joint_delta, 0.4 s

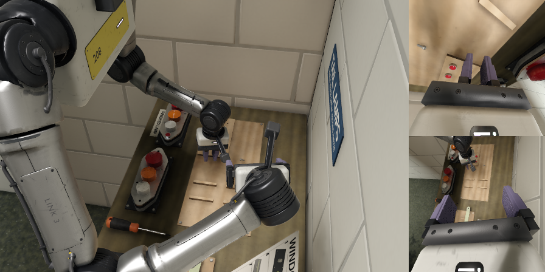R joints 20 30 -27 110 -91 86 -61, 407 -102 379, -21 80 -56, 97 25 -1, 94. L joints -16 12 -16 98 9 -84 -52, 251 212 59, -10 -1 -100, -93 -36 9, 19. Torso joints 692. Camera 423 -656 1010, -15 70 -70, 98 20 -1

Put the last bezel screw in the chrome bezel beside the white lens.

L514452567474465502610500
